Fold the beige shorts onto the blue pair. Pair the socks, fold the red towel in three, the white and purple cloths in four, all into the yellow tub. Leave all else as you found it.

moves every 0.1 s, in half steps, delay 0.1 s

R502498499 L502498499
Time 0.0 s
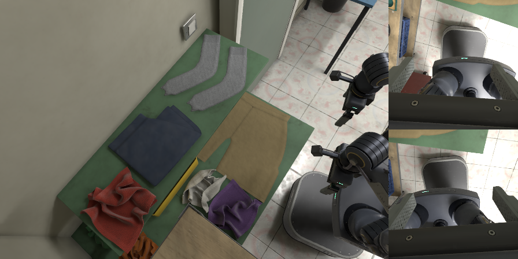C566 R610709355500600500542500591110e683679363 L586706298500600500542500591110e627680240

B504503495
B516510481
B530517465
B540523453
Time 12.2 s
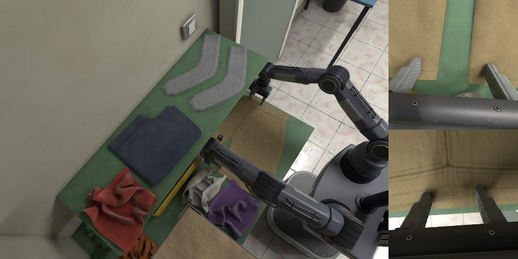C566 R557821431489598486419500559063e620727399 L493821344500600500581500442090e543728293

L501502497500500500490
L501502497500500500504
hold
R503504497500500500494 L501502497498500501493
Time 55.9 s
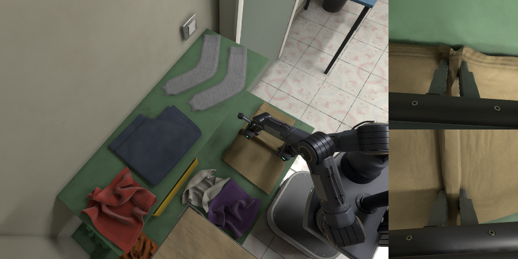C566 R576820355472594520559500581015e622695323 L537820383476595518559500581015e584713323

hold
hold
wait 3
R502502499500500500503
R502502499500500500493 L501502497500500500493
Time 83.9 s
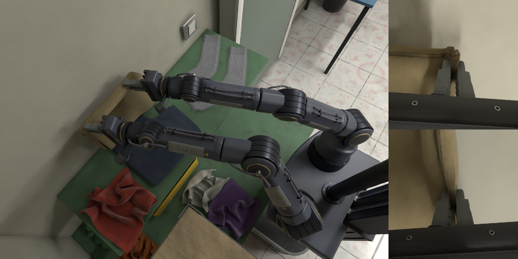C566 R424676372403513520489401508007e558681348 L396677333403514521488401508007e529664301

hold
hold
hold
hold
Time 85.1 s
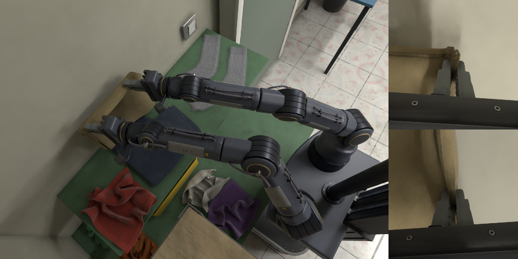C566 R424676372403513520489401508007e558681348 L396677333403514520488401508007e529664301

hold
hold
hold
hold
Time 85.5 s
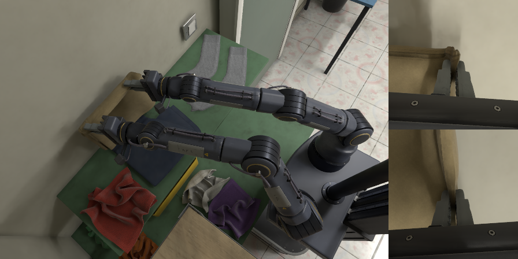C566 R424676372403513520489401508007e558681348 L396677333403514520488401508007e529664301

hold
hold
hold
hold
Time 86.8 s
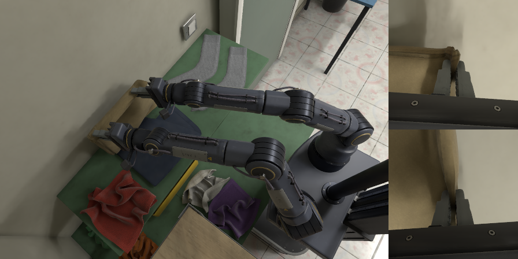C566 R428686369404521521482403513007e562677344 L400686330405521521482402513007e532661299

R527526487493502492500e512488479 L525526486493502492500
R528524482494502489500 L526524483495502491500
R529524484494502489500 L528522482495500491500
R527524485493500492500 L528522482492500490500
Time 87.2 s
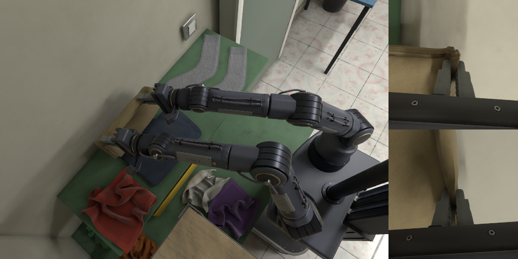C566 R433692365406528521475405518007e565673339 L405692326406528521476405518007e534659295

R527524485493500492500 L526524483492500490500
R526524483492502490500 L526524483492500490500
R526524483492502490500 L524524484492500490500
R528526482492500490500 L526524483492500490500
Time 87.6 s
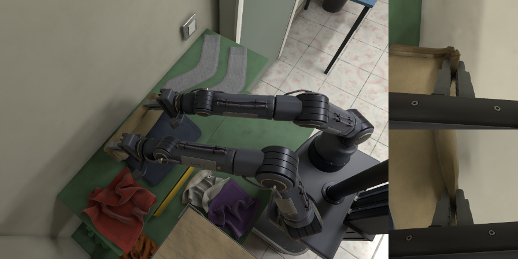C566 R438698361409536520469408523007e569670337 L410698323409536520468408523007e537656291

R527524485494500489500 L526524483492500490500
R527524485494500487500 L526524483492502490500
R526524483492502488500 L526524483492502490500
R528524482492502488500 L525524481492500488500
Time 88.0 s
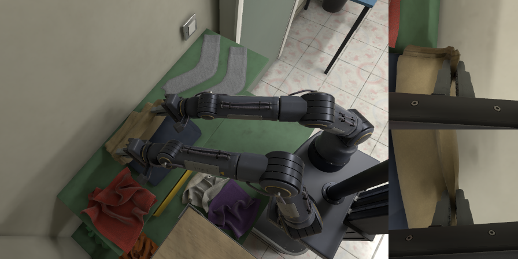C566 R443703358412544518461412528007e572668336 L415703319412544518462412528007e539654287

R529524484492500488500 L526524483492500488500e499494477
R529524484492500488500 L526524483492500488500
R526526483492502490500 L526524483492500488500
R526526483492502490500 L528524482492500488500
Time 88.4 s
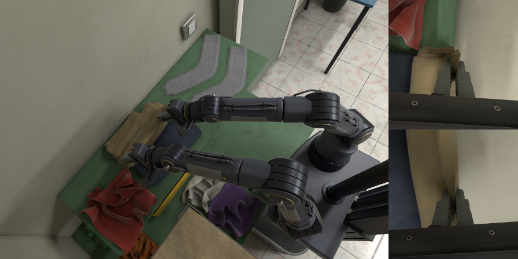C566 R448709354417553516454418533007e574666335 L420709315417553516454418533007e539653282

R529524484492500488500 L528524482492500490500
R529522484492500488500 L528524482492500490500
R529522484492500488500 L528524482492500488500
R528524482492500488500 L528524482492500488500
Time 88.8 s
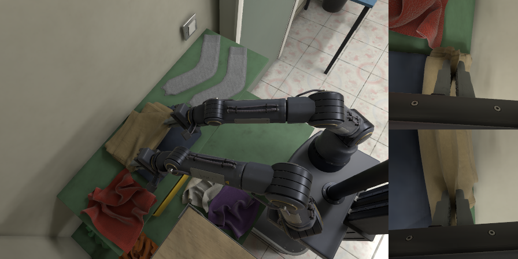C566 R453715350421560513448424538007e576664334 L425715312421560513448424538007e541652279

R528524482492500488500 L526522483492500488500
R529524484492502488500 L526522483492500488500
R529524484492502488500 L528524482492500488500
R528522482492500488500 L530524482492502488500
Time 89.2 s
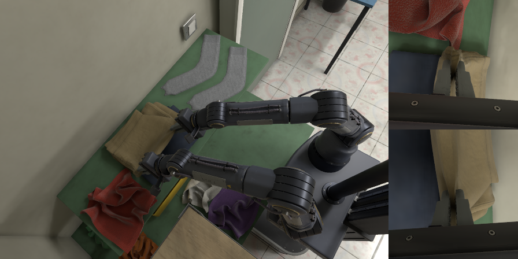C566 R459720347427568510441431543007e578663334 L431720308427568509441431542007e542651277

R530522482492500488500e504498494 L528522482492502488500
R528522482492500490500 L528522482492500488500
R523518486495500491500 L523518486492500490500
R518512492496500493500 L518510490496500493500
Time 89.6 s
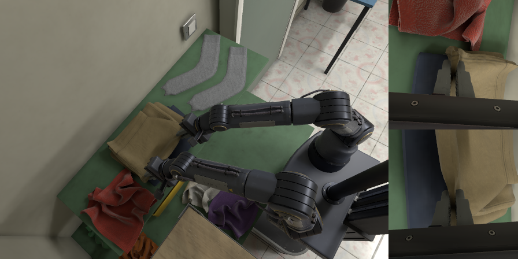C566 R464726343433574506436439546007e579662333 L436726304433574506436439547007e542650274

L511504494
hold
R504498501
L504498499
R504500501499500498506 L504500499497500499506
hold
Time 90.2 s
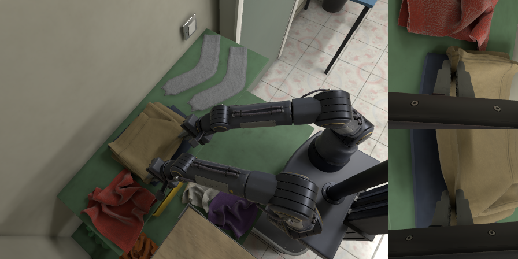C566 R465727342435576505435441547007e580662333 L437727303435576505435441547007e542650273

R504498501 L504498499
hold
L504496501
hold
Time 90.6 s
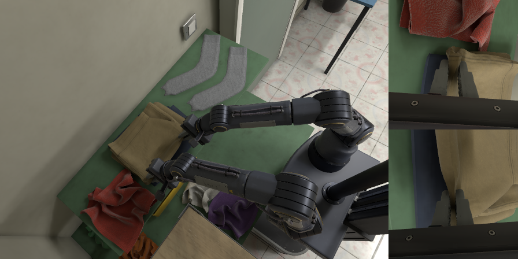C566 R465727342435576504434441547007e579662333 L437727303435576505434442548013e542650273

hold
hold
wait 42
R504498499500500500521 L504498501501500502521
R508496498 L506496498
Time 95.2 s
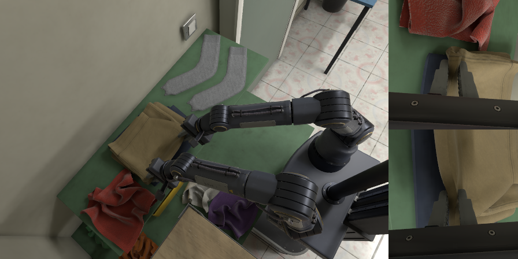C566 R465727342435576504434441547014e579662333 L437727303435576505434442548013e542650273

R510494497500500500529 L509494495500500500530
R513490494 L513490494
R514488491500500500511 L516488491500498500530
R519482487 L520482489499498498500
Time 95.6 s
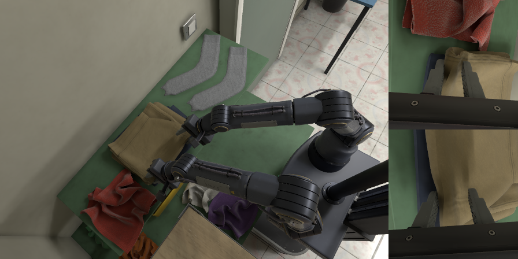C566 R467726341435576504434442547043e581662333 L438726302435576505435441548031e543650272

R527476485497500497500 L525476486497500497504
R532470481496500495500 L531468479496500495500
R533466479496500495500 L535464478496500493500
R531468479496500495500 L531468479496500495500
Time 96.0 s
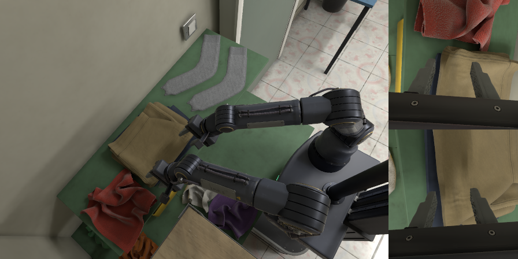C566 R471722338437578503433444548047e585659332 L443722299437578503433443548050e547649266

R525476486496500495503 L525476486497500497500
R515486493 L515486493
R506494498
hold
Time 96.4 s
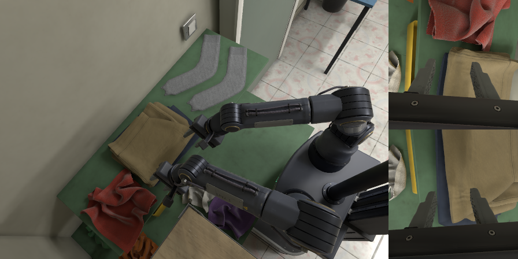C566 R476717334439580501431447550047e589657332 L448717295439579502432446549050e550649258

hold
hold
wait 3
R505498503 L505498503
hold
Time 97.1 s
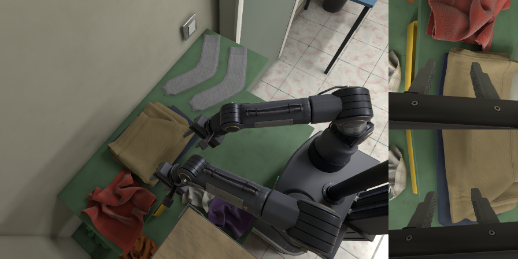C566 R476717334440580501431447550050e589657332 L448717295439579502431447549050e550649258

hold
hold
R515496514497504499500 L511494509497506497500
R527492531494510496500 L518490517492514496503
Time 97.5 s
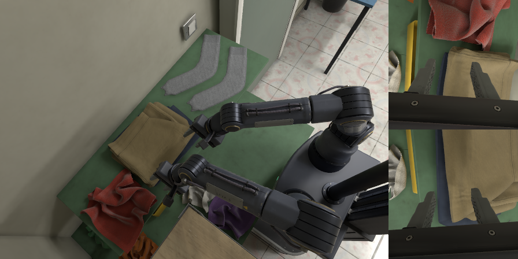C566 R476717335440580501431447550050e589657332 L448717296440580502431447550050e550649258

R540488552489514493500 L524486530490522495500
R548486564487516492503e526484529 L529486539487528494500
R553486571485518492500e531482532 L531486543485532492500
R551488567485518492500e530484532 L531488543485532494500
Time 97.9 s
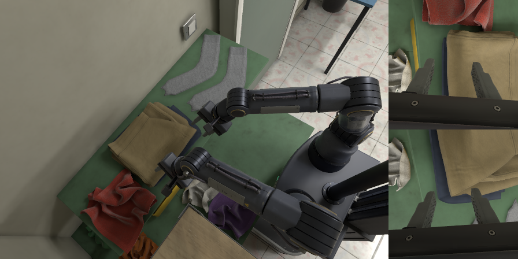C566 R485714347444583501435455561050e594654337 L453714303444583505440455566053e550649257

R550490568485518494500e528488533 L528488541484530497500
R546490565487518494500 L528488541484530497500
R545490565488518495500 L529490543486532496500
R545492565486518496500 L528492546487532498500
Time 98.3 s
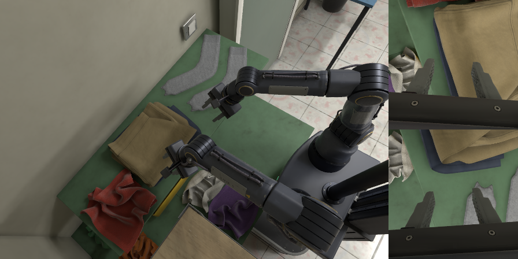C566 R494712361448585500442465574053e600651344 L459712312448585508456465583053e550649259

R545494565486518496500 L528494546487532500500
R542494564487518498503 L528494546488532502503
R541496562489518499500 L528494546488532502500
R539496563489520499500 L528496548489532504500
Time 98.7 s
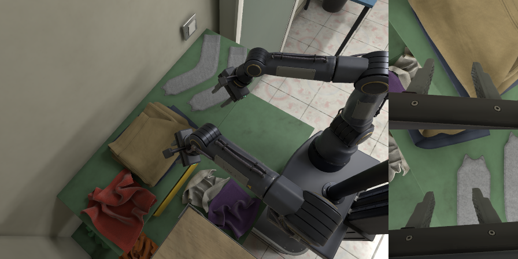C566 R503711375449586498452474584055e606649351 L464711322451586512477474594053e550648262

R537498562489520499500e514498518 L526498548489534504500
R534498560489518499500e512498517 L526498548490534503500
R533500561490518501500e509500520 L524500549491534505500
R531500563488518502500e507500521 L523500551492534507500
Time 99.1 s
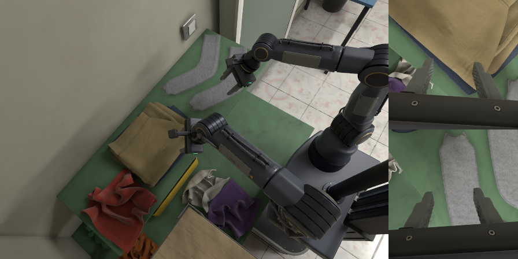C566 R511711389449586498465482592056e610648356 L469711333452586517502482598056e550648265

R529502564488518502500 L522502554492536507500
R525504563490518503500 L519504553492536507500
R524506566490518503500 L518506555492538507500
R522506567490518503500 L519506557494538508500
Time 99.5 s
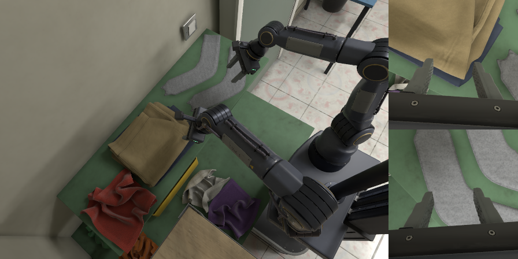C566 R516712403447585498478489597056e612648361 L473712345453585524530489595056e549648269

R519506565492518502500 L517506558496538508500
R517508564493518504500 L517508560496536508500
R515510565493518504500 L518508561497536509500
R512510563493518504500 L518510561498534507500
